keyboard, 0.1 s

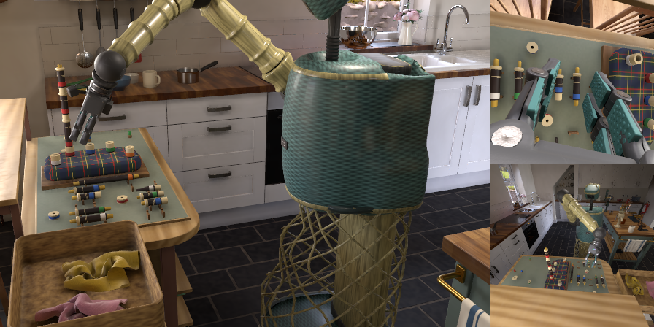R -484 492 1496, -47 88 7, -12 -15 98, 41. Base. Camera 741, 0 36 93, 100 -1 0

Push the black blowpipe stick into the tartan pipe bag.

> d6 f19 s20 q2 l5
